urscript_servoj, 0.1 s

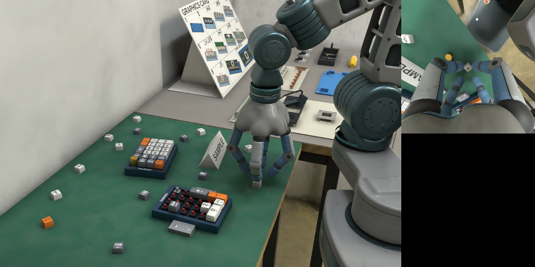R joints 85 -90 -16 143 0 53 -70, 284 -147 45, 0 0 -100, 26 96 0, 32, tips 0 -26 158, 26 0 158, 0 25 157, -26 0 157. Torso joints 528. Base. Camera 405 638 530, 0 -89 -46, -100 -1 1
servoj([1.4860, -1.5696, -0.2761, 2.4984, -0.0044, 0.9245, -1.2171])
rq_move(205)
set_thumb([0.000, -0.026, 0.158])
set_index([0.026, 0.000, 0.158])
set_middle([0.000, 0.025, 0.157])
set_ring([-0.026, 0.000, 0.157])
set_torso([0.528])
set_base([0.000, 0.000, 0.0000])

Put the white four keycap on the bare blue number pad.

servoj([1.4879, -1.5721, -0.2820, 2.5110, -0.0030, 0.9090, -1.2161])
set_thumb([0.000, -0.025, 0.158])
set_index([0.025, 0.000, 0.157])
set_ring([-0.027, 0.000, 0.158])
set_base([0.000, 0.000, 0.0004])
